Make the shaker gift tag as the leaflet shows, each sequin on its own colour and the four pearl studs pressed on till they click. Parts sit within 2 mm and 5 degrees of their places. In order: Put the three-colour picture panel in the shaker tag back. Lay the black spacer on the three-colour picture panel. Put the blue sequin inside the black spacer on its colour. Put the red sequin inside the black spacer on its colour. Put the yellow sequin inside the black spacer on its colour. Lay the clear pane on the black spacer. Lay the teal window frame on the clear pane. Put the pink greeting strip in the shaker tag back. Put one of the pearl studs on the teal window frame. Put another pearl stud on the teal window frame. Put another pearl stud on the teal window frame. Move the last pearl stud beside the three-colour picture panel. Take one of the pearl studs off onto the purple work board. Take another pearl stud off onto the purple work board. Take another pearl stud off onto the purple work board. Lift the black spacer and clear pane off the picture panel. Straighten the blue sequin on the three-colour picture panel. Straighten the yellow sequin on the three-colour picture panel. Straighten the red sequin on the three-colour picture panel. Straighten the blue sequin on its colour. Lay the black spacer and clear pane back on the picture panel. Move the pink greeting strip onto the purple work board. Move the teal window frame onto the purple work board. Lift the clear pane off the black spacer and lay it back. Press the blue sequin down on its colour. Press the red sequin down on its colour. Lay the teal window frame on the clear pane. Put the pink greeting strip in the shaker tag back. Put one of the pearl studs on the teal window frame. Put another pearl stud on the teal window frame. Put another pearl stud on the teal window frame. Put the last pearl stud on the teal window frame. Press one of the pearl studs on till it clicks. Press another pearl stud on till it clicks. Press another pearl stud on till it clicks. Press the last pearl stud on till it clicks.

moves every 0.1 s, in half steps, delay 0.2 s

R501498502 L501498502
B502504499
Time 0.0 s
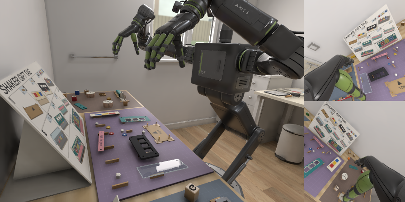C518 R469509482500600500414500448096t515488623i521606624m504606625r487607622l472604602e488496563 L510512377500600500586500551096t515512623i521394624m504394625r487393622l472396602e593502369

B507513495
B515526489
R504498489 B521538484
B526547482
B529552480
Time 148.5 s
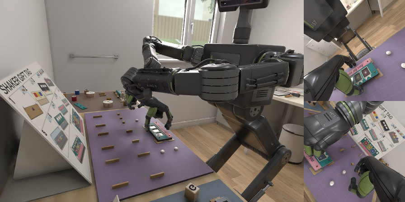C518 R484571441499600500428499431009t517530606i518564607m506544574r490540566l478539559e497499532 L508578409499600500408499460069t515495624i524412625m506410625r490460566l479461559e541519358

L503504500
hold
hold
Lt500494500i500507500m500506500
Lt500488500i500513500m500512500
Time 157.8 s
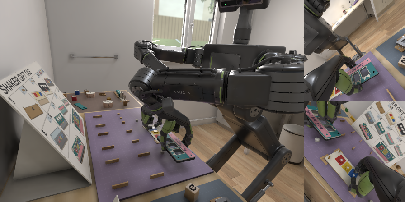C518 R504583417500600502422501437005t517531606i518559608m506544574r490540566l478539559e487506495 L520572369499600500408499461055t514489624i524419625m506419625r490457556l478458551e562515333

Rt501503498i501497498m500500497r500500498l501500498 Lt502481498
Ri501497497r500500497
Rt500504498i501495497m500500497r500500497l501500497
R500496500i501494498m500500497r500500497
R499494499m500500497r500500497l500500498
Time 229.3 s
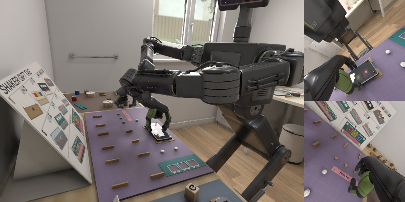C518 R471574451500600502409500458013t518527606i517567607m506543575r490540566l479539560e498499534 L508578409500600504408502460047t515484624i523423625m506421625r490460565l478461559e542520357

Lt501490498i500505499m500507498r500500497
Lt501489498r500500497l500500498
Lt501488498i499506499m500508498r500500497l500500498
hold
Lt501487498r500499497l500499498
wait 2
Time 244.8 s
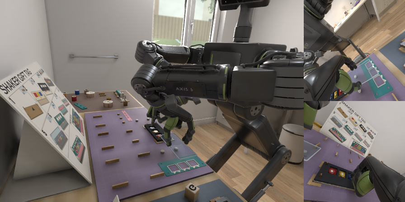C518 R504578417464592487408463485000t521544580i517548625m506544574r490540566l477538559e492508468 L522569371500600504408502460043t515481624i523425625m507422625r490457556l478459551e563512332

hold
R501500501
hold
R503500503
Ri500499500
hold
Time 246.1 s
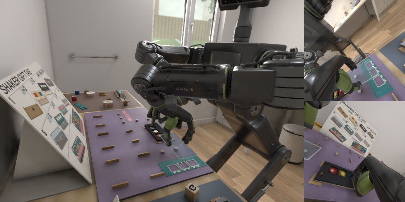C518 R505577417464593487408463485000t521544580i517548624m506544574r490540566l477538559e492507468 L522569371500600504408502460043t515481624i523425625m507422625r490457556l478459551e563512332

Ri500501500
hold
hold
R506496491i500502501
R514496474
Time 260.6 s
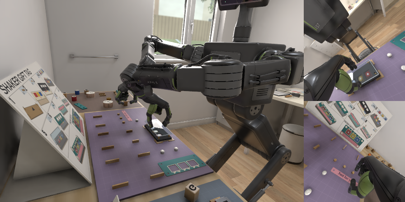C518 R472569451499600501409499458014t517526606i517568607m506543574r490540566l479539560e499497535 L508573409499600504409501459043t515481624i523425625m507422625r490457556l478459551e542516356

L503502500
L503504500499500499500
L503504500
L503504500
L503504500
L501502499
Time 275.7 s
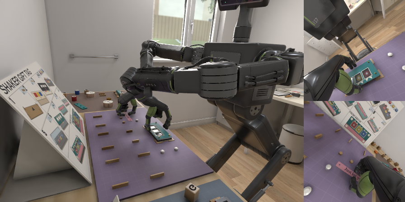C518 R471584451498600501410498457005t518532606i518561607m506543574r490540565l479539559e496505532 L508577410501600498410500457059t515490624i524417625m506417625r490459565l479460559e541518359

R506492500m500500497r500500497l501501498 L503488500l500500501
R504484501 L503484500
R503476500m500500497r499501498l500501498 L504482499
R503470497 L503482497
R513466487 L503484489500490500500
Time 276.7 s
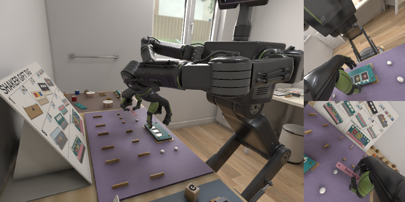C518 R479575444498600501410499457006t518532606i518561607m506544566r490541559l478541554e495500528 L508571403500600497422499438058t515490624i524417625m506417625r490460566l479461560e545514352

R587494420 L507494428500424503500e584496423
R587498420500502500500 L508494429501426501500e587498431
R584500420 L505492429501426501500e587492440
R577504427 L507492433501432501500
R558506447 L505490452501448501500
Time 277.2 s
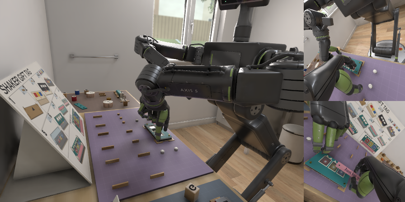C518 R502574423498600501409499459006t518532606i518561607m506545566r490541559l478541554e488500498 L510570383500600499480499402058t515490624i524417625m506417625r490460566l479461560e565513330

R537510469499502499500 L504494473501468501500
R515510487 L500502492499486501500
R503508500 L500506500
R500506503 L500506503
hold
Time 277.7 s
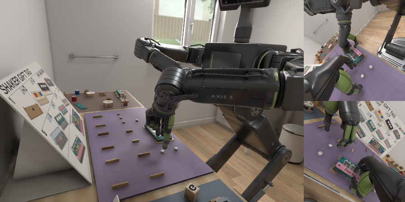C518 R513577412499600501408499460006t518532606i518561607m506545566r490541559l478541554e489504478 L511569374499600499514499401058t515490624i524417625m506417625r490460566l479461560e579512323

R501500501 L501498501500500500500
hold
hold
hold
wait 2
L500498506
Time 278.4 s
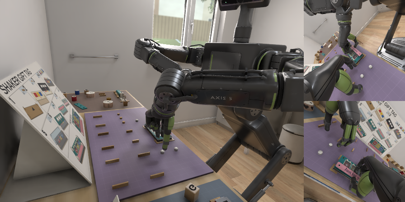C518 R513578412499600501409499460006t518532606i518561607m506545566r490541559l478541554e489504477 L511570374499600499514499401058t515490624i524417625m506417625r490460566l479461560e579513323

hold
hold
hold
R501500501501498499500t500503498i500497500
R501500501501496496500
R501500501
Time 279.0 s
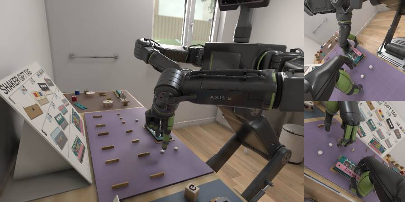C518 R513578412499600501409499460006t518532606i518561607m506545566r490541559l478541554e489504477 L510570374499600499514499401058t515490624i524417625m506417625r490460566l479461560e579513323

R500502503
hold
R501502501
R501502501
R501502501
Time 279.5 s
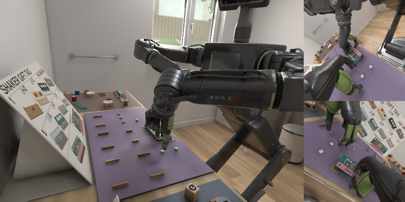C518 R513578412501600502409501458005t518532606i518561609m506545566r490541559l478541554e489505478 L510570374499600499514499401058t515490624i524417625m506417625r490460566l479461560e579513323

R500502503
R500504503
hold
R501500501
hold
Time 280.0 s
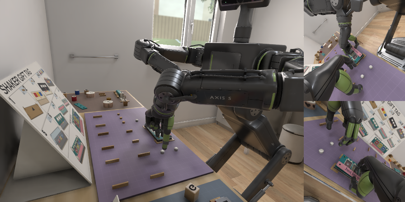C518 R513580412501600501409501458005t518532606i518561609m506545566r490541559l478541554e489505478 L511570374499600499514499401058t515490624i524417625m506417625r490460566l479461560e579513323

hold
hold
Rt500502499i501496498
hold
hold
hold
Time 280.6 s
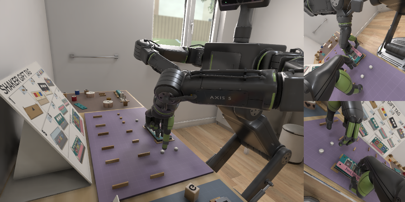C518 R513580412501600501409501458005t518532606i518561608m506545566r490541559l478541554e489505478 L511570374499600499514499401058t515490624i524417625m506417625r490460566l479461560e579513323

hold
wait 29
Rt500501500i501495497
hold
hold
hold
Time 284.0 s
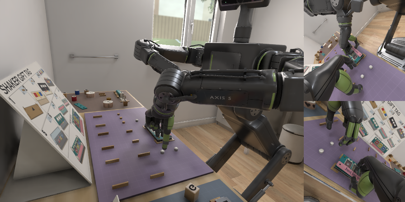C518 R513580412501600501409501458005t518532606i518561608m506545566r490541559l478541554e489506478 L510570374499600499514499401058t515490624i524417625m506417625r490460566l479461560e579513323

R501496501
R503494503500498500500
R503496503500496500500
hold
Rt500503498i500497499
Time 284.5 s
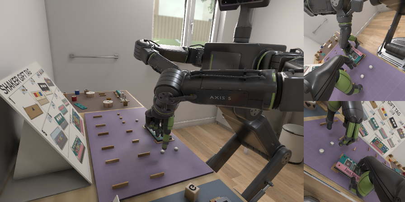C518 R513580412501600502409501458006t518531607i519560607m506545566r490541559l478541554e489505478 L510570374499600499514499401058t515490624i524417625m506417625r490460566l479461560e579513323

R500500503
R500502503
hold
hold
hold
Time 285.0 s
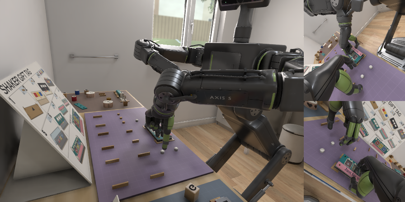C518 R513580412501600502410501456006t518531607i518560607m506545566r490541559l478541554e489505478 L511570374499600499514499401058t515490624i524417625m506417625r490460566l479461560e579513323

hold
hold
hold
hold
hold
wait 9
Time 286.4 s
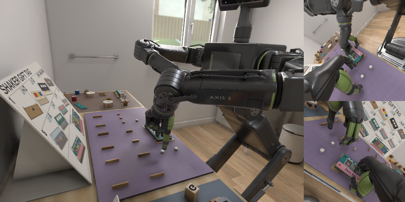C518 R513580412501600502410501456006t518531607i518560607m506545566r490541559l478541554e489505478 L511570374499600499514499401058t515490624i524417625m506417625r490460566l479461560e579513323

R503500503
hold
hold
hold
hold
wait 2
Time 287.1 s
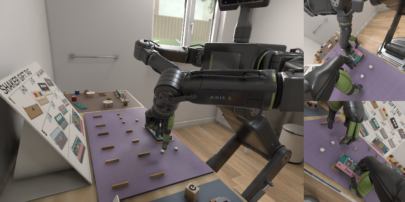C518 R513580412501600502410501457006t518532607i518560608m506545566r490541559l478541554e489506478 L510570374499600499514499401058t515490624i524417625m506417625r490460566l479461560e579513323

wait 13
Rt499503498i500497499
hold
hold
hold
hold
hold
hold
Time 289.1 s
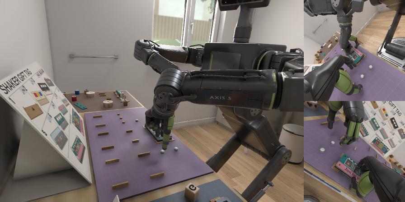C518 R513580412501600502410501457006t518532607i518561608m506545566r490541559l478541554e489506478 L510570374499600499514499401058t515490624i524417625m506417625r490460566l479461560e579513323

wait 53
Ri501496498
hold
hold
hold
hold
hold
hold
hold
hold
hold
hold
hold
hold
hold
hold
hold
hold
hold
hold
Li500499500
Lt500504501i498494501m500509498
Lt500512501i496487501m499526485
Lt500518499i494482499m499534467
Lt500517497i493485497m500528455
Lt500511498m501514470
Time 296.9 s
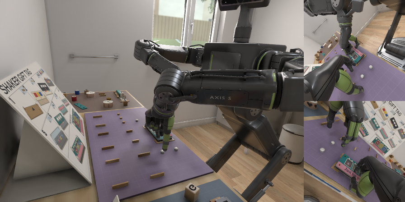C518 R513580412501600502410501457005t518532607i518561608m506545566r490541559l478541554e489506478 L510570374499600499514499401062t515498626i521406627m505436616r490460566l479461560e579513323

hold
Lm501501494
Lm500500495
hold
hold
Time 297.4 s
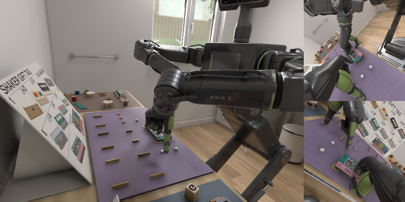C518 R513580412501600502410501457005t518532607i518561608m506545566r490541559l478541554e489506478 L510570374499600499514499401071t515512623i515395624m506457576r490460566l479461560e579513323

hold
hold
hold
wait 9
R501500501t500503499i501495497 L500500503t500494501i500512502
Rr500500499 L500502503t500489501i500518497
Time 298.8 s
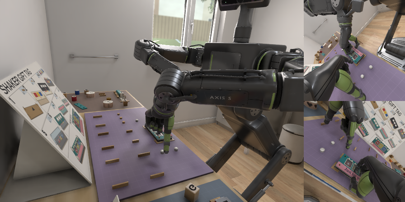C518 R513580412501600502410501457005t518532607i518561608m506545566r490541559l478541554e489506478 L510570374499600499514499401071t515512623i515395624m506456574r490460566l479461560e579513323

Rt500501499i500498499 L501504501t500486501i500516495
R500500503t500499500i500501501r500500501 L501504501t500489497i500514484
Rt500497500i500504501r500500501 L501504501t500489491i501512486
Rt500495501i500505500 L501504504t501487483i502511490
R501496501t499497500i499505500 L501504504i502510497
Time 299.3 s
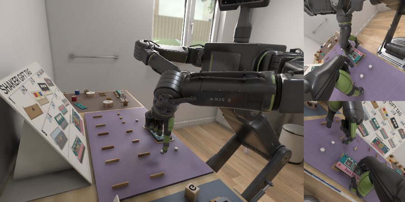C518 R513580412501600502410501457006t518531607i518560608m506545566r490541559l478541553e489506478 L510571374499600499514499401043t515496623i515419614m506456574r490460566l479461560e579513323

R501492501 L501504501t501489491i502512500
R501488501t500500499i500502500m500500501r500500501l500500501 L501504501t501490497i501505500
R500486503i500501500m500499505r500500502l500500502 L501504501t501490499i500505500
R500484503m500500506l500500503 Lt501491499
R501486501m500500505r500500502l500500503 L500502503t500501500i500502499
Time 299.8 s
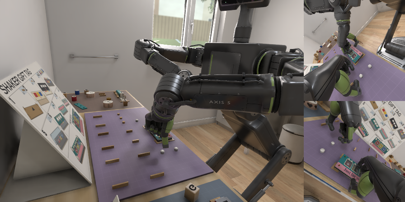C518 R513579412501600502410502457013t517528607i518566608m506544566r490541560l478541554e489505478 L511573374499600499514499401018t517478607i518433608m506456574r490460566l479461560e579514323

R501490501m500500504r500500502 L500504503t500502499i501505498m500500498r500500498l500500498
Rr500500502l500500502 L501504501t500499500i500501500m500500501r499500500l501500500
Rr500500502 L503504503m500500501r500500501
Rr500500502 L503504503t500496500r500500501l500500501
Rl501499501 L501504501t500499499i500501499
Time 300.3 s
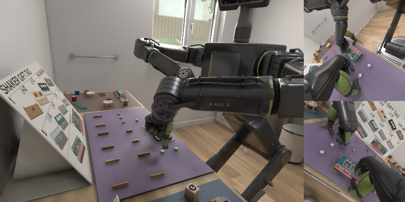C518 R513577412501600502410501456012t518528606i518566608m506544574r490541563l478540558e489504479 L511575374499600499514499401012t517474606i518437607m506457574r490460565l479461559e579515323

Rr500499501 L501502501t500497498i501504498m500500498r500500498l500500498
Rr500499501 L500502503t500499500i500499500m500499500r500500499l501500500
Rl500499501 L501504504i500499501m500500501r500500501
L503504503t500500501m500500501r500500501l500500501
L501504501
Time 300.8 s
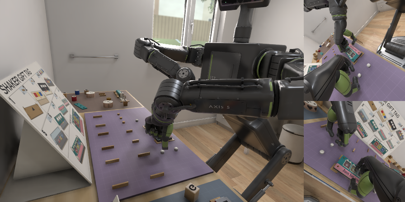C518 R513577412501600502410501457012t518528606i518566608m506544574r490540566l479539559e489504479 L511576374499600499514499401008t517470606i518437607m506456573r490460565l479461559e579516323

L501504501
L500504503
L500510503
L500518503e494504503
L501522501e494504503
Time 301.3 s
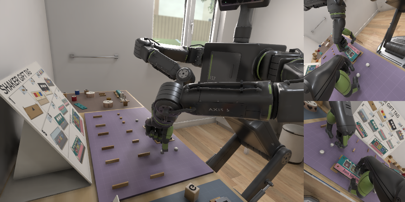C518 R513577412501600502410501457012t518528606i518566608m506544574r490540566l478539560e489504479 L511578374499600499514499401008t517470606i518436608m506457574r490460566l478461560e579516323

L501520501
L501516504
L500508503t500495500i500505500
hold
Li500505500
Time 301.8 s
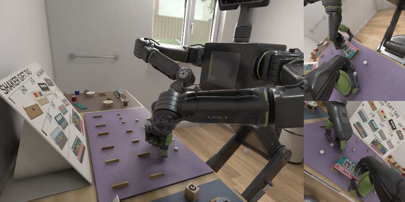C518 R513577412501600502410501457012t518528606i518566608m506544574r490540566l478539560e489504479 L511583374499600499514499401008t517470606i518436608m506457574r490460566l478461560e578518323

Li501505500
Lt500503500i500501500
Lt500501499i500502498r500500499l500500499
R499498504i500499500 Lt501498498i501503497m500500497r500500497l501500498
R492492511500492500500t500503499i500497499m500500499r500500499l500500499 L501496501t501496498i501505498l501500497
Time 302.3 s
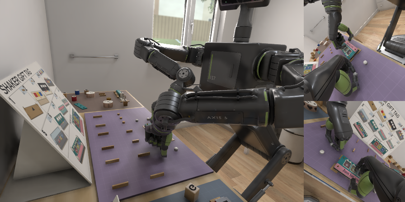C518 R513577412501600502410501456012t518528606i518566608m506544574r490540566l478539560e489504479 L511583374499600499514499401002t517467606i518442608m506457574r490460566l478461560e578518323

R479486521499482501500t500501500i500499500m500500501r500500501l501500500 L501492501i501504499m500500497r500500497
R459484538499468501500t500503499i500498499m500500499r500500499l501500499 L501486504m500500497r500500497l500500497
R442488553499454501500t500500501i500500501m500500501r500500501l501500500 L501482504t500495498i501506497m500500497r500500497
R430492563500446500500t500501499i500498499m500500499r500500499 L500476503t500494498m500500497r500500497l500499498
R428496564500442500500t500503499i501495498m500500497r500501498l500501498e522480643 L501472504500498500500t500494497i501507497m500500497r500500497l501499498
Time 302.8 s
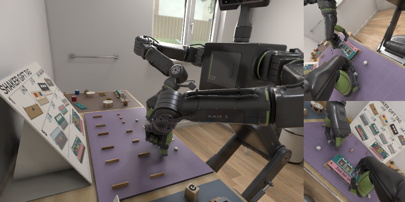C518 R507575417500600502419501442009t518530606i518564607m506544574r490540566l479539559e488501489 L511582374499600499514499401001t518466606i519443608m506457570r490460562l479461556e578518323

R430500563500442500500t500500501i500499500m500500501r500500501l500500501e532478619 L504472510500492500500
R435504557499446501500t500499501i500501501m500500502r500500501l500500501 L507474518500484500500m500500497r500499498l500499498
R451504541497460500500m500500502e523496562 L513478532500466500500
R470506524497476500500e512510534 L517482548500452500500
R489510511499488501500e503514511 L519488555500446500500m500499498r500499499l500499498
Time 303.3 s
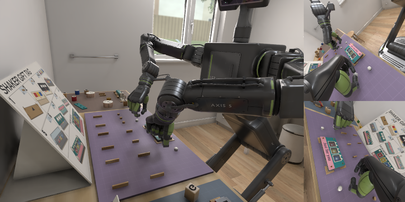C518 R488575433499600501457501410008t518530606i518563608m506543574r490540566l479539560e494496523 L511576377499600499523499403001t517466606i519443608m506457565r490460558l479459553e580515322

R499510504501496501500e499510501 L520496556500444500500
R501506501 L519498552500446500500
L519502552501448501500r499499499e490498504
L514504545501456501500e484520504
R503498500 L510506532501468501500
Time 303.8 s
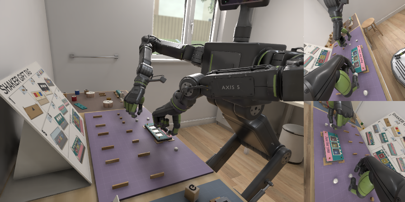C518 R485578435499600501464500407009t518530606i518564608m506543574r490540566l479539560e495498528 L516574391500600498566499425002t517466606i519443608m506456563r490458557l478458551e583507321

L503506517501480501500
L503512506
L501506501
L503504500
hold
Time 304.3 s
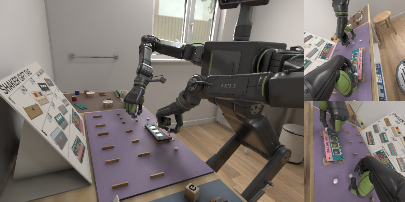C518 R485578435499600501464501407009t518530606i518564608m506543574r490540566l479539560e495497527 L518576397499600499580500440002t517466606i519443608m506456563r490458556l478458551e580512322

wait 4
L501498499
hold
hold
L503498500
hold
hold
L503500500
L503502500
L503506500
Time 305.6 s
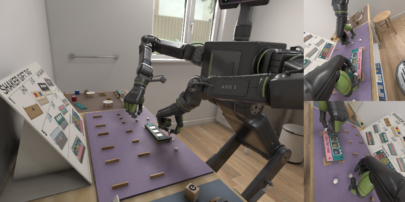C518 R485578435499600501464500407009t518530606i518564608m506543574r490540566l479539560e495497528 L518577397499600499580500440002t517466606i519443608m506456563r490458556l478458551e581512322

L503506500
L503506500
hold
L503502500
hold
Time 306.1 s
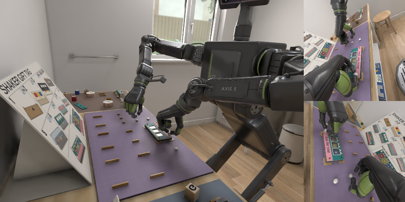C518 R485578435499600501464500407009t518530606i518564608m506543574r490540566l479539560e495497527 L518578397499600499580500440002t517466606i519443608m506456563r490458556l478458551e581513322

hold
hold
R503506500
R503514500
R503518500
R501518499
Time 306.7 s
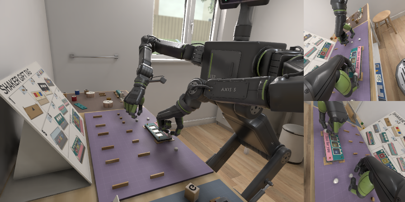C518 R485579435499600501464500407009t518530606i518564608m506543574r490540566l479539560e495498527 L518579397499600499580500440002t517466606i519443608m506456563r490458556l478458551e581513322

R501514499
R503508500t500505500i500495500 Lt501495498i501505497r500499500
R501502501 Lt500498499i500502499
R501500501i501495500 Lt500501500i500499500r500501500
Rt500502500i501495500 Lt500504501i500497500r500501500
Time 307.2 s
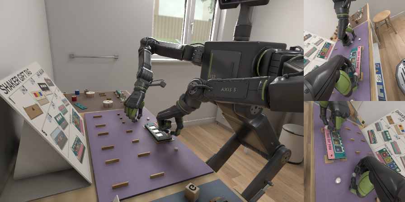C518 R485583435499600501464500407005t518532606i518561608m506543574r490540566l479539560e494501527 L518579397499600499580500440002t518466606i519443608m506456563r490457556l478458551e581513322

Ri500497500 Lt500506501i500494500
Rt500499499i500498499l500500499 Lt500503500i499493500m500501505r500501504l500502504
Rt500501498i500497498m500500498r500500498l500500498 Lm500500506l500501503
Rm500500497r500500497l500500497 Lm500500506r500501507l501502506
Rt501504499i501496499m500500497 Li499500500m500500506l501501503
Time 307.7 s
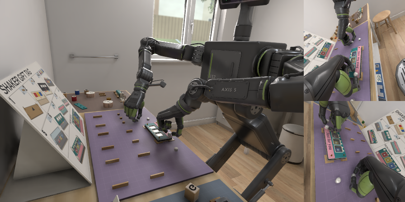C518 R485583435499600501464500407002t517533606i518558608m506543574r490540566l479539559e494501527 L518579397499600499580500440009t518471607i518437608m506456565r490459558l478459553e581513322

R503496500m500500497r500500497l501500497 L501496501m500500505r500500504l500500502
R503492500t501504498i501495498m500500497r500500497 L501492501m500500504r500500502l500500502
R500488500t501505498m500500497 L501488501r500500502
R500482500t500506497i500495497m500500497r499501498l500501498 L501486501
R501476501t500505498i501495498m500500497r499501497 L503482500l500500502
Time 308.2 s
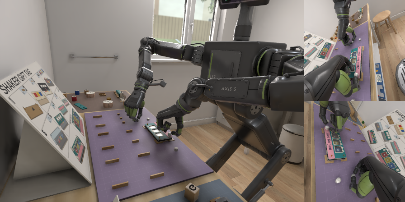C518 R485582435499600501464501407001t518534606i519557608m507544569r491540561l479539555e494501527 L518578397499600499580500440009t518470607i517436608m506456573r490460565l478461557e581513322

R504472499500498500500t500504498i501497498 L503482497
R511470489500494500500m500501499r500501499l500501499 L506488486l501500501
R521470473500486500500l500501500 L508496469
R541476447500474500500m500500501 L518502439
R555486430500466500500e481476428 L523504416
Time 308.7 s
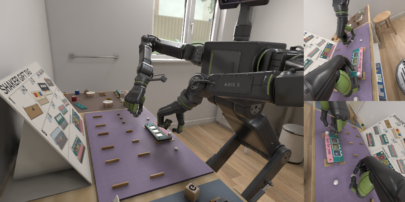C518 R487576434499600501467501406002t518534606i519557608m507544566r490541559l478541553e495497527 L519575395499600499580500440009t518470607i517436608m506456574r490460566l479461560e582511321

R549500439500472500500e483486435 L522508426
R532508462500482500500 L515510453
R514510486499490501500 L507510482
R504510499 L501508499
R500506503499500499500 L500504503
